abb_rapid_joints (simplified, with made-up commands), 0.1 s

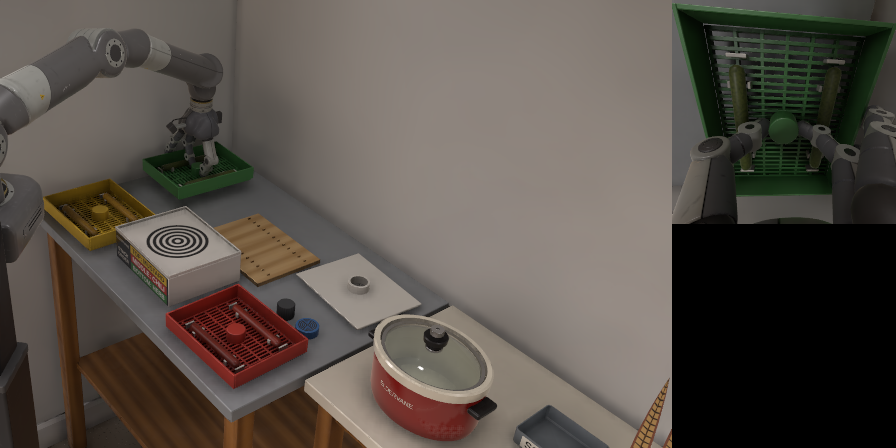R joints 20 76 -14 42 -2 74 -94, 752 -309 63, 4 4 -100, 75 66 5, 33, tips 0 -30 175, 30 109 169, 0 26 178, -30 108 170. Torso joints 897. Base. Camera -1216 -614 1085, 86 -4 -51, 1 -99 10
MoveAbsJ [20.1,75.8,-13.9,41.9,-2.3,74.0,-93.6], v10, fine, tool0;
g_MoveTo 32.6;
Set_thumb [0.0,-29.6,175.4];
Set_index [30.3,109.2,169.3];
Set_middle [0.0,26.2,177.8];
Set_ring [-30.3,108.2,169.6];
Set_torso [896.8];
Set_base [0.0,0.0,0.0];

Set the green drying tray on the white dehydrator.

MoveAbsJ [19.0,74.4,-16.6,42.4,-0.4,75.9,-95.1], v150, fine, tool0;
g_MoveTo 17.6;
Set_thumb [0.0,-4.1,165.7];
Set_index [30.3,105.2,171.3];
Set_middle [0.0,-12.7,159.2];
Set_ring [-30.3,101.2,173.6];
